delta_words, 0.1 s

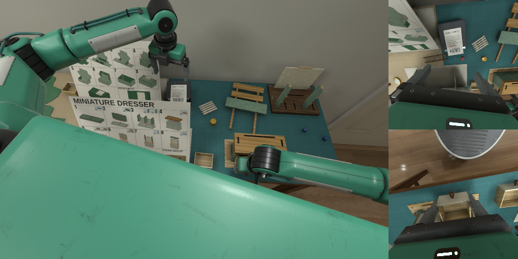R 207 697 187, 1 99 14, -100 0 7, 76. L -87 493 494, 0 100 0, 95 0 -32, 110. Base. Camera 752, 0 89 47, 100 0 0

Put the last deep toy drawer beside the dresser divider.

R away 3 tipaway 0 close 9 L right 0
